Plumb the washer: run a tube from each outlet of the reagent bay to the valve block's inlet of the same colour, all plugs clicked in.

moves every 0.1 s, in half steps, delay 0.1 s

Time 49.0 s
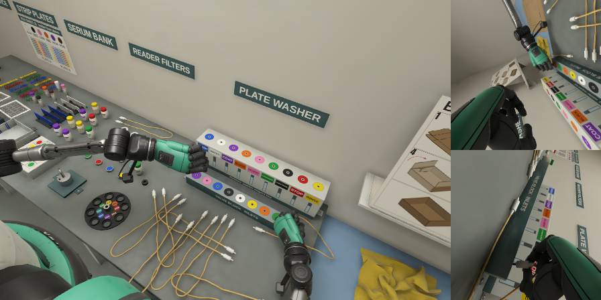C545 R566671351566532568430494571000t516542604i520549607m507545562r490543556l478542551e514638229 L490628374566534567429500570006t517468606i518438608m506456574r490460566l479461559e360626360

hold
hold
hold
hold
hold
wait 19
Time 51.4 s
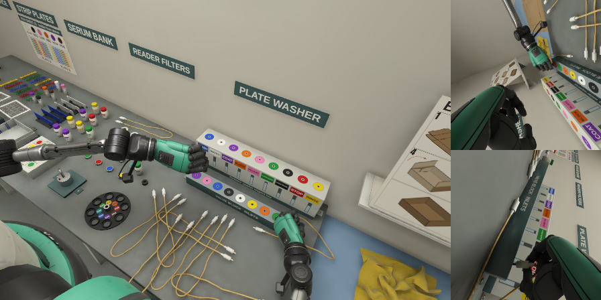C545 R566671351566532568430494571000t516542604i520549607m507545562r490543556l478542551e514638229 L490628374566534567429500570006t517468606i518438608m506456574r490460566l479461559e360626360

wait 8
Re493506504
R501502501e479518510
Re463530517
R501502499e456534521
R501500499e452534526
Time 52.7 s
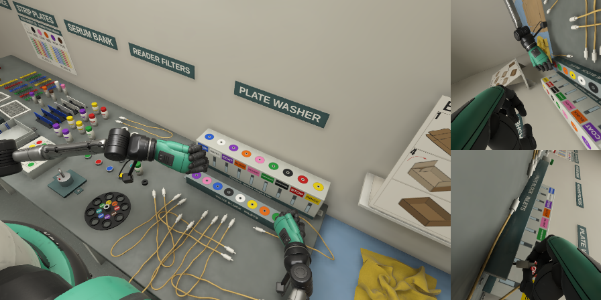C545 R566671351565533568429494571000t516542604i520549607m507545562r490543556l478542551e508643232 L490628374566534567429500570006t517468606i518438608m506456574r490460566l479461559e360626360

Re456528527
R500494500499500499500
R500486497497502497500
R496474493494502497500
R487466487492506497500e511488469
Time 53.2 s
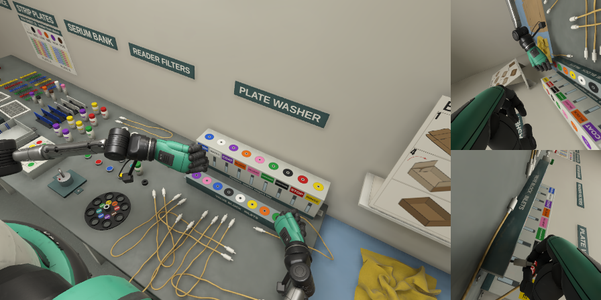C545 R566669350566533567430496571000t516542604i520549607m507545562r490543556l478542551e504646234 L490628374566534567429500570006t517468606i518438608m506456574r490460566l479461559e360626360

R469466475487516504500e493492459
R450474465485528516500e450514470
R442484456482538524500e400538499
R439502451479546533500e373546526
R439514448480552540500e388532524
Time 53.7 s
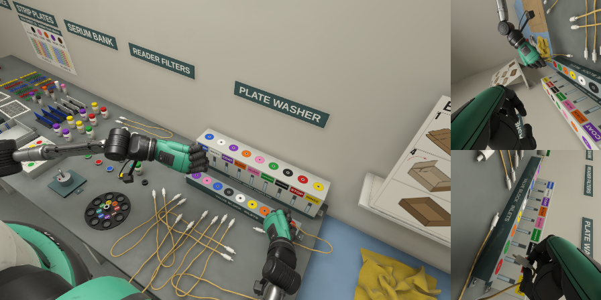C545 R556664341574549546447499585000t516542604i520549607m507545563r490543556l478542551e495648228 L490628374566534567429500570006t517468606i518438608m506456574r490460566l479461559e360626360

R442522451480552545500e425514516
R449530458482548552500e472504509
R460534469485542561500e517498506
R480542480486532574500e555496513
R499546490490524581500e558498535
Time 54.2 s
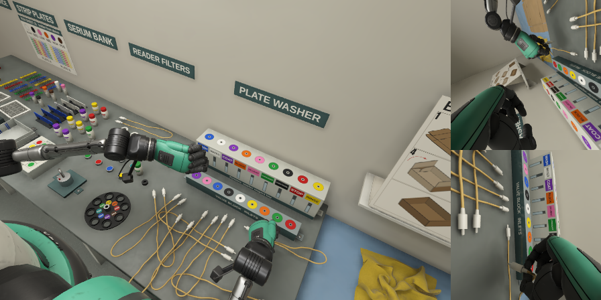C545 R541674329547588506490499599000t516542604i520549607m507545563r490543556l478542551e484651232 L490628374566534567429500570006t517468606i518438608m506456574r490460566l479461559e360626360

R507546496493518578500
R504544499496514569500
R503538500499508555500
R501534499500502540500
R501524499502500524500
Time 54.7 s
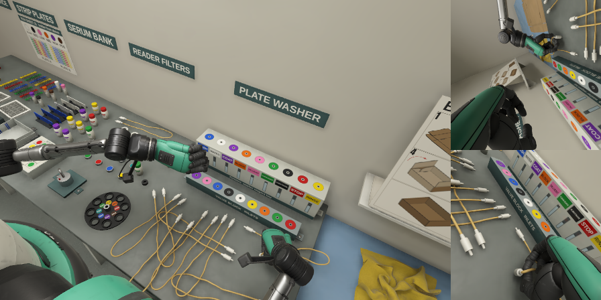C545 R541684328495600500501500600000t516542604i520549607m507545563r490543556l478542551e491651241 L490628374566534567429500570006t517468606i518438608m506456574r490460566l479461559e360626360

R500516500501500516500t504512493i503487490r500500499
R500508500t503508496i502491493m500501499l500501499
Rt503509496i502490493
Rt503510495m499500500l501500500
Ri502489492m500499501r500500501l501499501
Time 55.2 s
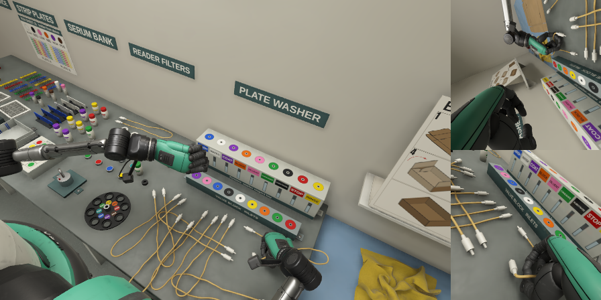C545 R540687327486599501501500600000t516542605i520549608m507546562r490543555l478543550e493651243 L490628374566534567429500570006t517468606i518438608m506456574r490460566l479461559e360626360

Rt504511494i503488491m500499502
Rt504510495i502490493r500499501l500499502
Rt503508496i502493494m500500502r500499501
R499498501499500499500t503500498i501501497m500500502r500498503
Rt502491501i499511500m500500506r500498507l501499504
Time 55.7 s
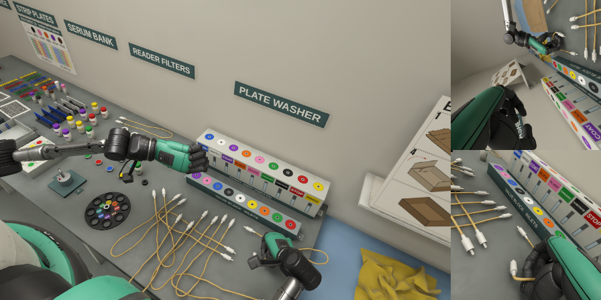C545 R540687328486599500501500600000t516542604i519551607m507545564r490542558l478541552e493651243 L490628374566534567429500570006t517468606i518438608m506456574r490460566l479461559e360626360

Rt501489502i499513501m500499509r500499505l501498507
R501498499
R501494499i499504500m500500505r500500502
R500486500r500500502
R500480500r500500502
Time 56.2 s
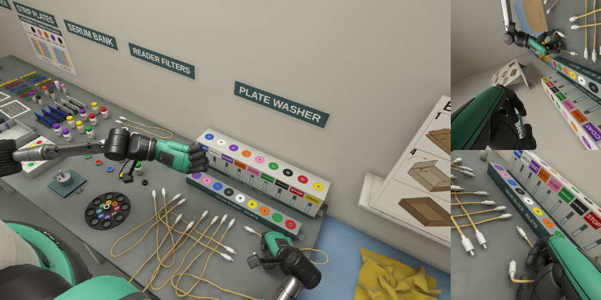C545 R540686327487599500501500600007t517531606i518563608m507544574r490541564l478539559e493651243 L490628374566534567429500570006t517468606i518438608m506456574r490460566l479461559e360626360

R500482500t501501500i500499500r500500502
R500490500
Rt500501500
hold
hold
